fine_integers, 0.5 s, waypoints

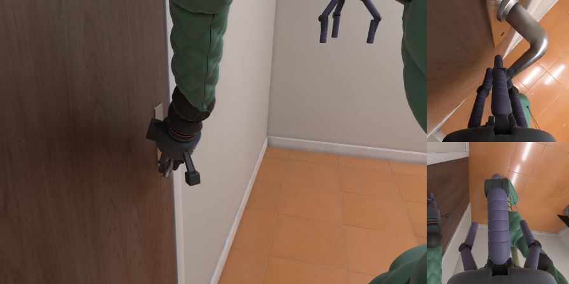R 537 -185 1225, 0 0 -100, 0 -100 0, 102. L 657 194 959, 61 -1 -80, 34 -90 27, 24. Camera -40 465 1338, 80 -45 -40, -49 -87 1
53716,-18468,122467,31404,-4,-40,10194,65683,19411,95920,27668,6345,9310,2414

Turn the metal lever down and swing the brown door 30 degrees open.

53688,-18632,122552,31417,1,-17,10197,48664,10187,97370,31110,1744,6957,0
